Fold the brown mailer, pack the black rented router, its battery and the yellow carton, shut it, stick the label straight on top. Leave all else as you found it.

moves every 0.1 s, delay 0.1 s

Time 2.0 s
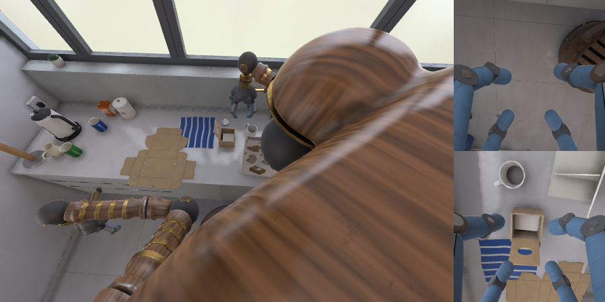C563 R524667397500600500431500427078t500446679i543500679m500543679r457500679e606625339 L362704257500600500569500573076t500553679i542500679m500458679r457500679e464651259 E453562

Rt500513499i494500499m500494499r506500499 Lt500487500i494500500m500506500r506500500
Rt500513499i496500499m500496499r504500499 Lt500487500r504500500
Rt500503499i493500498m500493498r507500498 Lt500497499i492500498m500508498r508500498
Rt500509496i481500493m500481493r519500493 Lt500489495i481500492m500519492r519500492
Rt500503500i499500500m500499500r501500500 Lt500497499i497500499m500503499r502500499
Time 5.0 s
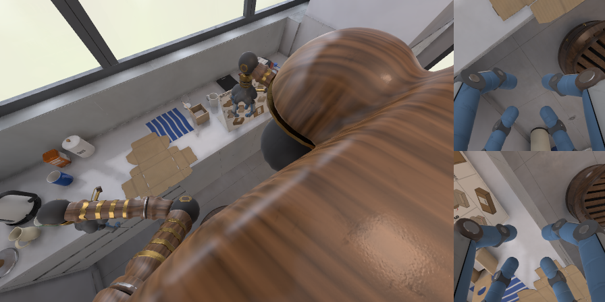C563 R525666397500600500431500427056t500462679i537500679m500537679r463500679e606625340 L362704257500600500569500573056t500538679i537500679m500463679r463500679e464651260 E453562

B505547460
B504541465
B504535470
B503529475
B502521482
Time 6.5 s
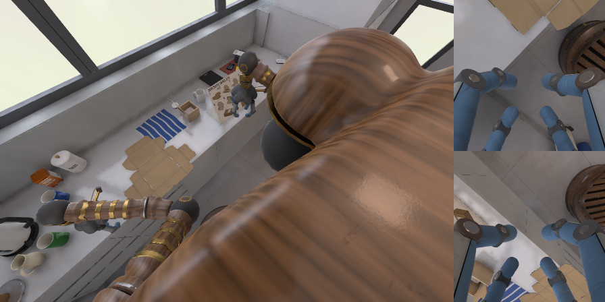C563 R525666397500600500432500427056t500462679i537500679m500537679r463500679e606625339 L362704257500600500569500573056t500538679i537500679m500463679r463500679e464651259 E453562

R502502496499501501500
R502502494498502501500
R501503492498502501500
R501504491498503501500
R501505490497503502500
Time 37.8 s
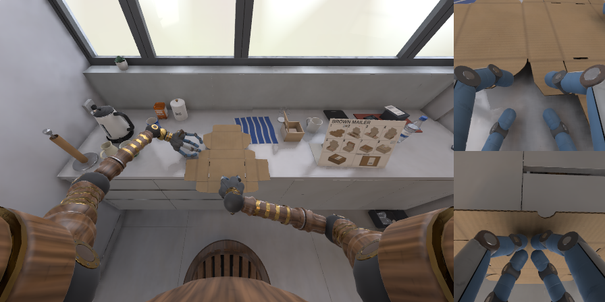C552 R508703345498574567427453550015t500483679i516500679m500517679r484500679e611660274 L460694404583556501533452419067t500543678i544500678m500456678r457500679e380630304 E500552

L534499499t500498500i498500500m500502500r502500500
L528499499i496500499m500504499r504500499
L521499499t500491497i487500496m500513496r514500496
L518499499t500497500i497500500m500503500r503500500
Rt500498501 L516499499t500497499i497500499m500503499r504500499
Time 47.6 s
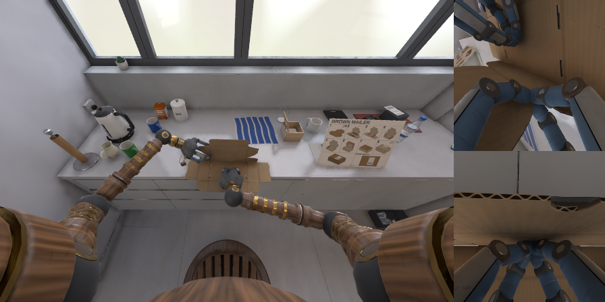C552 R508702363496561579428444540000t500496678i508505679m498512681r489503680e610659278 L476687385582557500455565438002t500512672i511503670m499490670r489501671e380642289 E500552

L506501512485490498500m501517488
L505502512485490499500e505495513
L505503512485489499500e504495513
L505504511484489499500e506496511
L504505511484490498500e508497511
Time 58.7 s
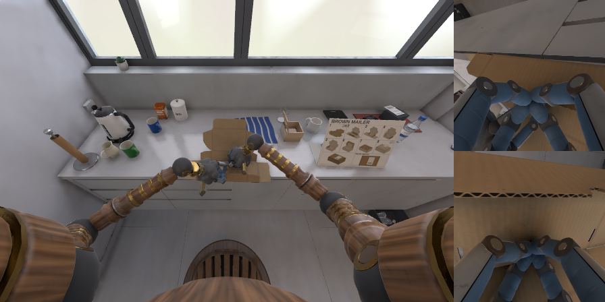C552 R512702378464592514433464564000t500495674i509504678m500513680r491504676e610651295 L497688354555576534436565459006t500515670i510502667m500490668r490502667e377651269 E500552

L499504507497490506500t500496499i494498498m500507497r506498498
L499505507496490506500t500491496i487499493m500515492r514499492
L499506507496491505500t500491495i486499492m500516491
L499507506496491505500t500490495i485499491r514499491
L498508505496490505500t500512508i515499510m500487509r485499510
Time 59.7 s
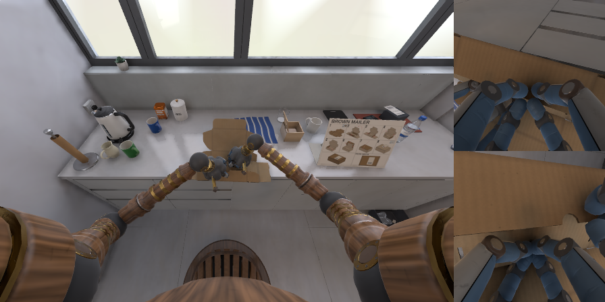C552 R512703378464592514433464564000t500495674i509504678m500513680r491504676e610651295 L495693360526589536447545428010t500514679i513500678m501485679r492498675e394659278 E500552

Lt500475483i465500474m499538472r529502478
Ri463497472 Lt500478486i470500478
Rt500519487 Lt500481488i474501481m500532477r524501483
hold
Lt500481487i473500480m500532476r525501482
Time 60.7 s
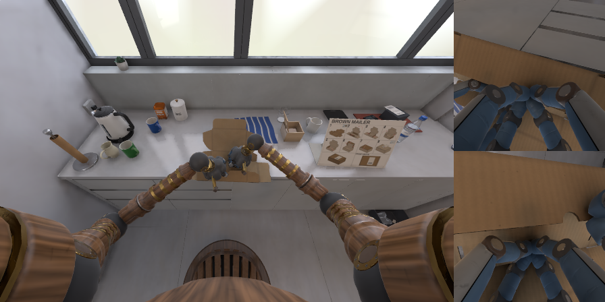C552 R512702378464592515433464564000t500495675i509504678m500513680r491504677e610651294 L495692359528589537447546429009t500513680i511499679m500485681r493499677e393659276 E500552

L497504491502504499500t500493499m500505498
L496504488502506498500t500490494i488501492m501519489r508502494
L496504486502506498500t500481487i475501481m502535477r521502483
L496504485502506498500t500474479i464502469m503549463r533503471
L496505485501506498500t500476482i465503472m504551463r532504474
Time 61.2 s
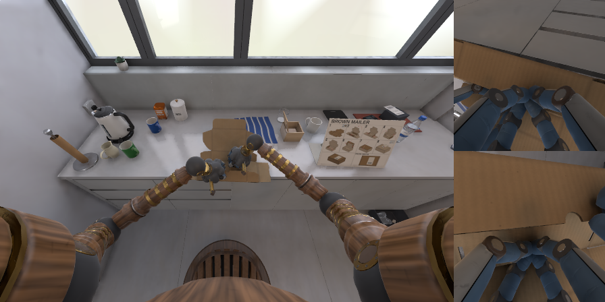C552 R511702378464592515433464564000t500495675i509504678m500513681r491505677e609651294 L494691354535584540444554437010t500507677i507495678m495478685r494494676e385657269 E500552

L495508484501506498500t500481486i470505477m505547467r527506479
L495511484502505497500t500487491i476506483m505540474r521506485
L495512484502504497500t500493495i485506490m505532482r512507492
L495514485502503497500t500499498i494506496m505523488r503506497
L496515487501503497500t500502500i500506499m505518491r498506500
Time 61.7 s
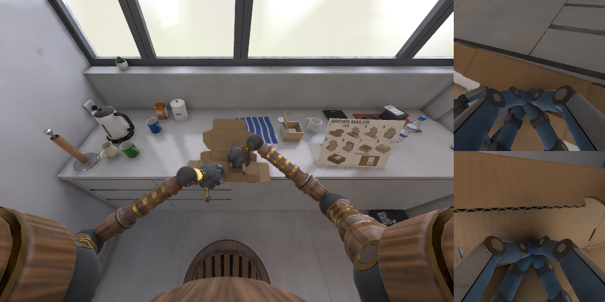C552 R512702378465592515433463564000t500495675i509504678m500513681r491504677e610651295 L493690348546575547446566447013t500509677i508496678m495476685r493495676e376654258 E500552

L496516489501503498500r498505500
L498515490501503498500i499503499
L499515490500504498500
L499515491500504499500
L499517492500503500500
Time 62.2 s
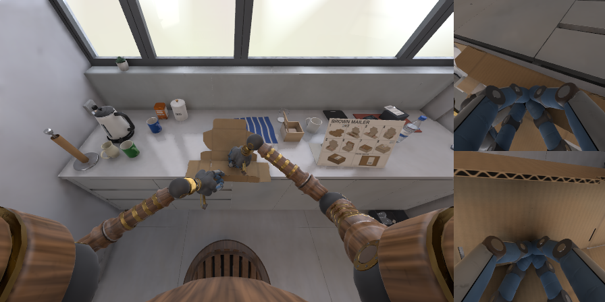C552 R512702378465592515433464564000t500495675i509504678m500513681r491504677e610651295 L492691344555567550450575455022t500512678i510498678m494471686r491498676e369650248 E500552

L499518492499502500500r500503500
L499519493498503500500m505525490e497497497
L499520494498503501500e497497499
L497520495498502502500t500501500i505502501m505520491r493503503e495496502
L491517495m505524489r492504504e492493503
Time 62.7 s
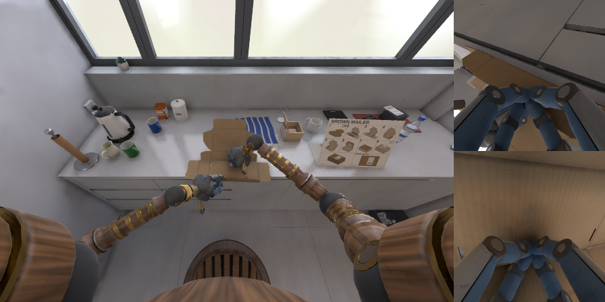C552 R512703379465592516433464564000t500495675i509504678m500513681r491505677e610651296 L492693340560561552453579461023t500512678i510498678m496470686r493498676e365647242 E500552

L485513496t500503500i506502501m505525487r488504505e487488505
L481509497496501503500i503501501m502531485r487503506e481479511
L479506496t500502499i503500500m499533482r483502505e477475512
L477504495i502500500m497534481r482500506e480476505
L482502495i501500500m496519489
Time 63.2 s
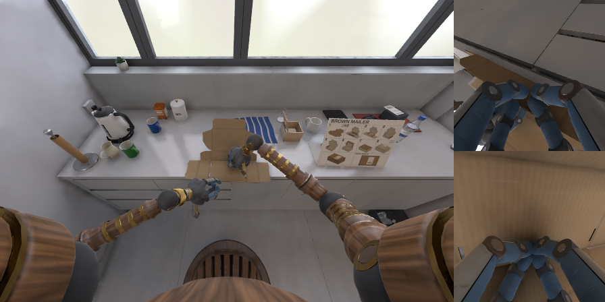C552 R512702378464592515433463564000t500495675i509504678m500513681r491505677e610651295 L483695336559563550452578460008t500516679i516500679m503489676r484502679e356637241 E500552

Lm498494504r496499502
L499500498t500500501m499487509r503498499
Lm499487508r507499498
Lm500493504
L494500499499502500500t500501500i501500500m500496501r504500498e493492504
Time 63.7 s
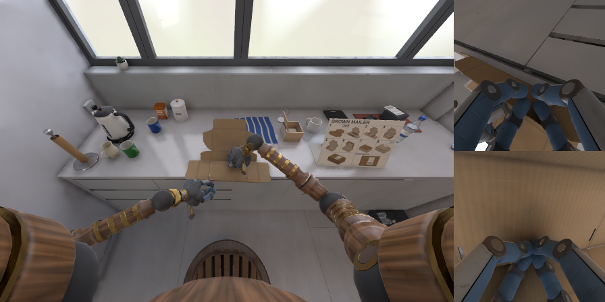C552 R512702378465592515432464564000t500495675i509504678m500513681r491504677e610651295 L480695335559564549451577459012t500517679i517500679m500485678r481501680e355635241 E500552

L481497498497507499500e478469512
L470495499496511498500t500500499i500499500r501499499e467447523
L470494500497511498500t500501500i501500500m500497500r499499500e468441529
L476495500497509498500e476447531
L481496500497508499500i501500500r499500500e482450532
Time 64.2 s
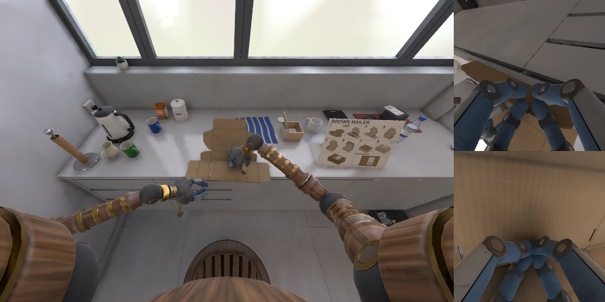C552 R512702378465592515432464564000t500495675i509504678m500513681r491504677e610651295 L469693333567565537447576463015t500518679i518500679m500483678r482500679e341611251 E500552

L482496500498508499500e486446537
L482497499498507498500t500501500i501500500r499500500e491439546
L482501502498506500500t500502500i502500500m500499500r498500500e495469520
L484502502498506500500e500517476
L489499498497507498500t500501500i501500500e502530467
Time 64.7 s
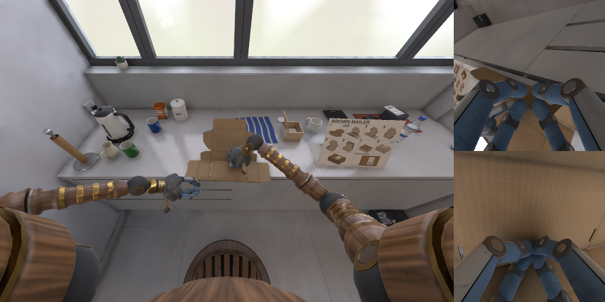C552 R512702377465592515432464564000t500495675i509504678m500513681r491504677e610651294 L458692333572565524443575467019t500520679i519500679m500481678r481500679e337596259 E500552

L491498497498508498500e502518482
L502505499499506499500e504510503
L516514500499502499500e507511516
L519515506
L511509515
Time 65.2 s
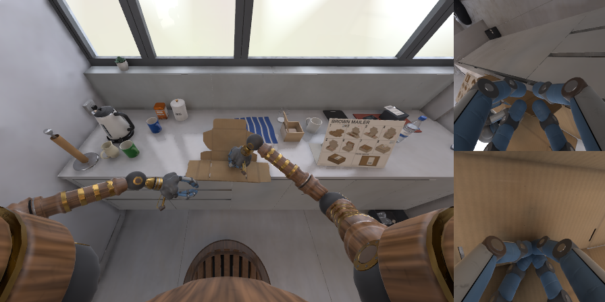C552 R512702378465592515432464564000t500495675i509504678m500513681r491504677e610651295 L461696334575564517442576469020t500520679i520500679m500480678r480500679e340604260 E500552

L502503523500502500500
L495498529500504500500
L497497532498505500500e509506524
L502497532496506500500t500499500i499500500r501500500
L511496529492505501500t500497499i496500499m500503499r503500499
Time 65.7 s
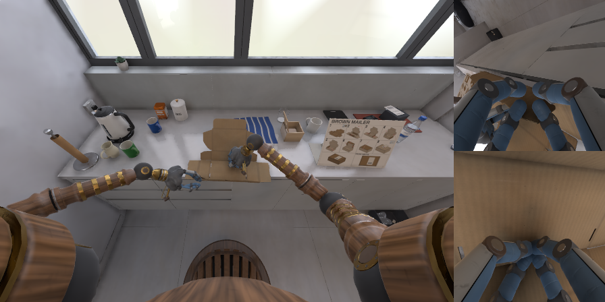C552 R512702378465592515432464564000t500495675i509504678m500513681r491504677e610651295 L461696347576564510441575471020t500520679i520500679m500481678r481500679e345608271 E500552

L519495525488502501500t500494497i491500496m499508496r509500496
L526494520487501503500t500487493i481500489m499517491r518500490e519490550
L529494516488500504500t500483489i475500483m499523485r525500483e521485551
L531495511489500505500r521500486e522483548
L531496506489499506500t500493496i488499493m500509494r511499493e524485544
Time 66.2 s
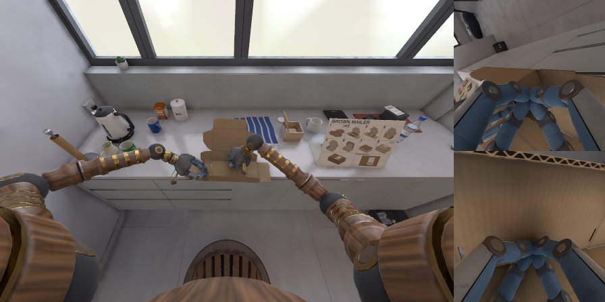C552 R512702377465592515432464564000t500495675i509504678m500513681r491504677e610651294 L474693358573568491436563457000t500511675i510501674m500491673r490501674e355603297 E500552

L531499496490498506500t500505504i506499505m499492506r494500505e521485536
L528502487491496505500t500504504i505500505m499494506r495500505e516486527
L519502487494497503500t500502503i503500504r497500504e510491516
L508501492t500502501i502500501m500497501r498500501e504497506
L494500502503501499500t500494497i492500495m500508495r509500495e496503494
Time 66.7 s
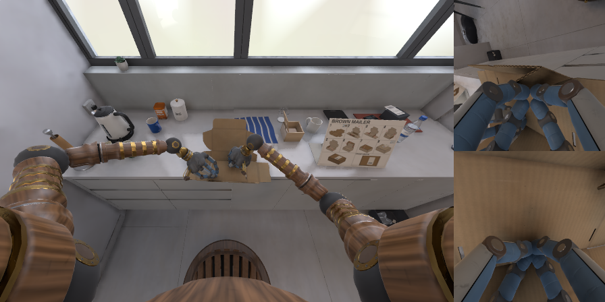C552 R512702377465592515432464564000t500495675i509504678m500513681r491504677e610651294 L485693354568571484433552446011t500515679i514501678m499485679r485501679e362597310 E500552

L483498510506502497500t500489494i485500491m500516491r516500490
L477498511507502496500t500491495i488499493m501513493r513499492
L477500507507502496500t500499499i498500499m500503499r503500499
L479501502507502496500t500504501i506500502m500495502r495500502
L481502497507501496500t500505502i508500503m500493503r493500503e487510475
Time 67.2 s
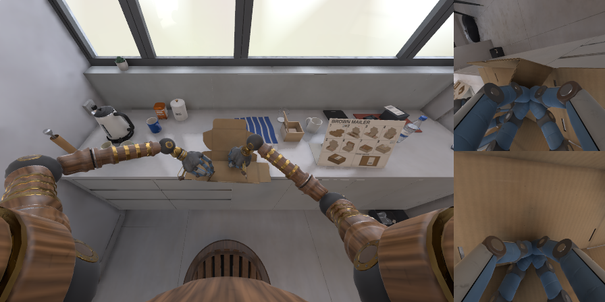C552 R512702377465592515432464564000t500495675i509504678m500513681r491504677e610651294 L476693358572569490435561455005t500513677i511501676m499489677r489501677e356603298 E500552

L482503494507500497500t500505502m500493502r493500502
L484503493507500497500t500503501m500496501
L484503492507500498500t500503500i503500500m500497500r497499500
L483503492507499498500t500501500i502499500
L477499494505500498500e489505474
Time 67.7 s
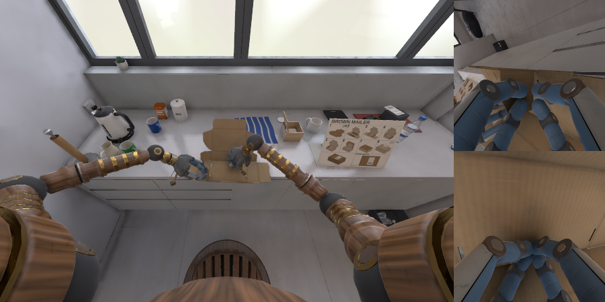C552 R512702377465592515432464564000t500495675i509504678m500513681r491504677e610651294 L465694355576565500439571465018t500519679i518500678m499481679r481500679e349608283 E500552

L468495498502500499500t500499500i500499500m501501500r501500500e489499477
L468491514498495500500t500497499i497500499m501503499r504500499e492491490
L474488532495489501500t500499500i500500501m501500500r500500501
L483488543492487501500t500498499i498500499m500502499r502500499
L490492547490486500500t500492495i488500493m500512493r512500493e509493527
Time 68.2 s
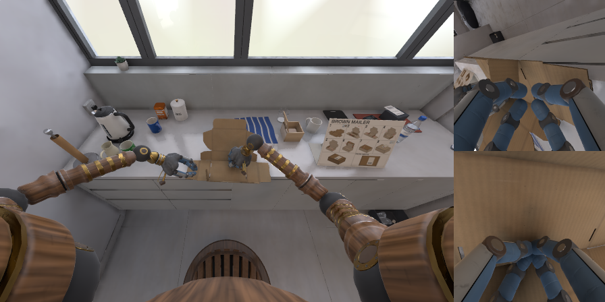C552 R512702378465592515432464564000t500495675i509504678m500513681r491504677e610651294 L451690364576565506443570456016t500517678i518500679m500482678r483500679e346604280 E500552

L497497548489486498500t500497500i497500500m500502500r503500500e514498531
L502501546488488497500t500498502i499500502m500501502r502500502e520505533
L505504545488489496500i501500504e524509533
L507505545488488496500t500497501i497500501m500502502r503500501e526510533
L508506544488488496500t500495500i495500500m500505500r505500500e527509532
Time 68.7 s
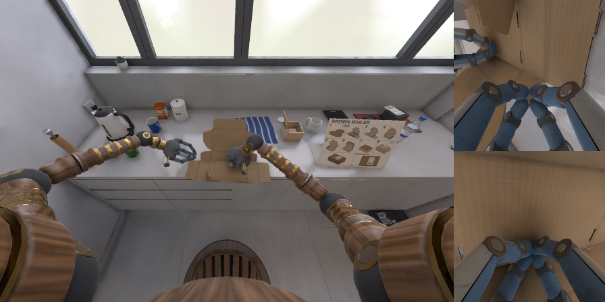C552 R512703377465592515432464564000t500495675i509504678m500513681r491504677e610651294 L451690389577563509460559430009t500514679i514500679m500485679r486500679e357606298 E500552

L510508542488489496500t500494500i494500500m500506500r506500500e530510532
L516512530492492497500t500494499i494500499m500506499r507500499e528512525
L522516514497496499500r505500498e522512516
L522516501500498500500t500493496i491500495m500509495r509500495e513511507
L517514492t500493496m500509495e505509500
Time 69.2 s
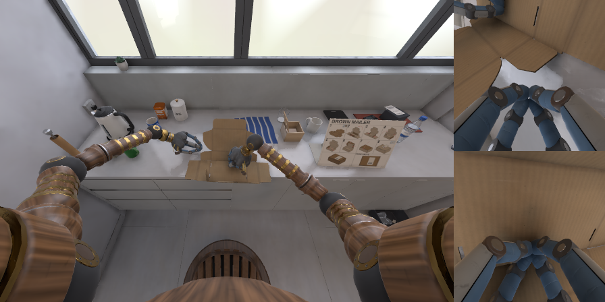C552 R512702377465592515432464564000t500495675i509504678m500513681r491504677e610651294 L460697405580560510473549417003t500511681i512500681m500488681r489499681e370612309 E500552

L508506483e494503492
L499497475r509501496e484498485
L498490471t500494497i492501496r508500496e479492482
L503487471502501501500m500508496e481489485
L509489474505503503500t500496497i494501496m499507496r506500496e484486489
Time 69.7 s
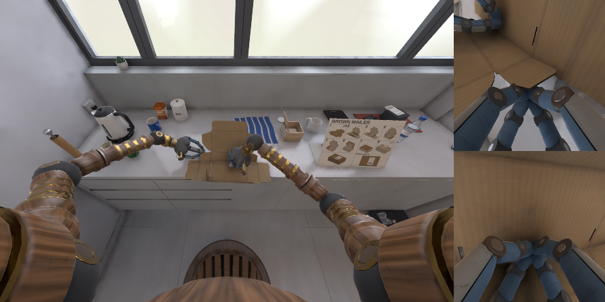C552 R512702377465592515432464564000t500495675i509504678m500513681r491504677e610651294 L462695393579560511473550418003t500510680i511499680m500488680r489499681e361609301 E500552

L513493477509504505500t500497498i496501497m499505497r504500497e488485494
L515496481512505506500t500504498i503501498m499498498r496500498e492484500
L515498485513506507500t500502499i500501499m500501499r500500499e495481505
L516499488513506508500t500505499i505501499m500496499r495500499e499480510
L518499490513506507500t500502500i503500500m500499500r498499500e502479513
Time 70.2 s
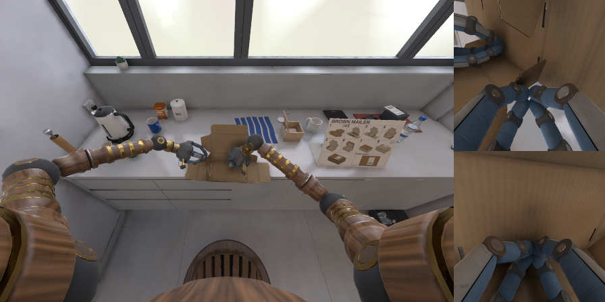C552 R512702377465592515432464564000t500495675i509504678m500513681r491504677e610651294 L469693384572567518460562433008t500513679i512500679m499486679r487499679e357598302 E500552

L520500492511503506500t500507500i509500500m500494499r493499499
L522501493510500506500i510500501m500494500r494500500e518452538
L523502493506498505500i506500501m502493501e533439551
L517501497502497503500i502500500m502493501e547432555
Re494502499 L510497502500496501500i499500500m502495501e552438548
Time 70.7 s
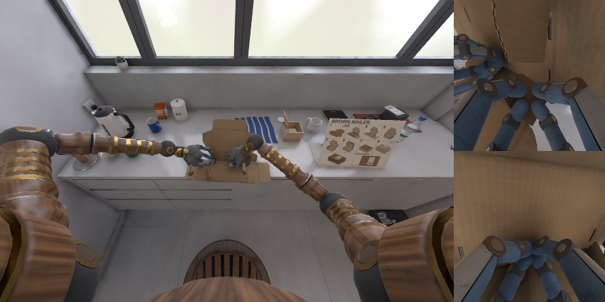C552 R512702377465592515432464564000t500495675i509504678m500513681r491504677e610651294 L480694380567569527453567443019t500520679i521500679m499481678r480499679e371571323 E500552

L507496505500495501500r500501500e540461530
Re497503502 L508499503500495501500t500499500e529480519
L508500503500495501500m501499501e523488514
L509499503500495501500e521491512
L511500503499494501500m500500501e518495510
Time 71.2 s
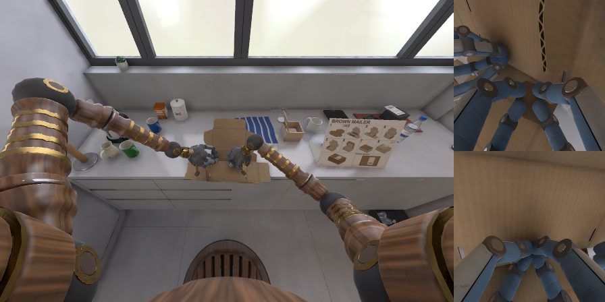C552 R512702377465592515432464564000t500495675i509504678m500513681r491504677e610651294 L483693382563570533458567439022t500519679i520500678m501478679r480500679e387557334 E500552

L512500505499491501500e519498510
L513502505499489501500m500500501e522500511
L511503504500491501500m500500501e520500510
L507501503500495501500m499502499r501500500e512499506
L498500500500501500500m499502499
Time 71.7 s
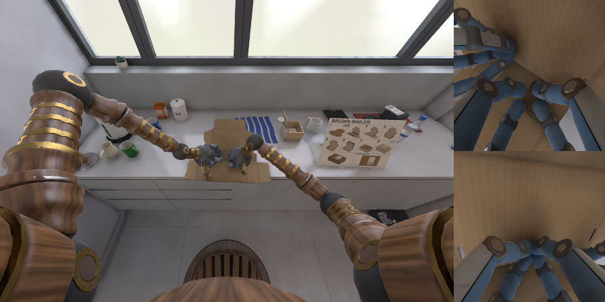C552 R512702377465592515433464564000t500495675i509504678m500513681r491504677e610651294 L489693385556572542467565432021t500519679i520500678m501478680r480500679e395556339 E500552

L485499496501510499500
L474498494501516498500
L470497494501518497500
L471498497501515498500r499500500
L474498504501510499500
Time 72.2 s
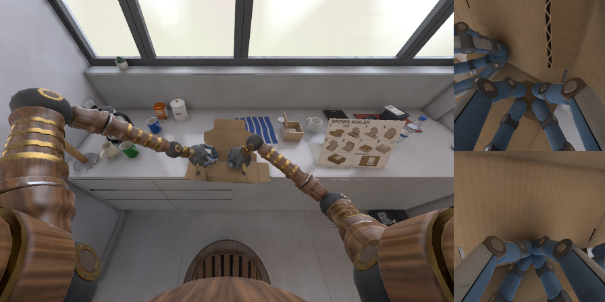C552 R512702377465592515433464564000t500495675i509504678m500513681r491504677e610651294 L480693382565570529454567442020t500519679i520500678m500480679r481500679e370570322 E500552

L479498508500505498500
L482499509499502498500
L483499509498501498500t500499499i499500499m500502499r502500499
L484500510497500498500t500495498i494500497m500507497r507500497
L479499509497499498500t500499499i499500499m500502499r501500499
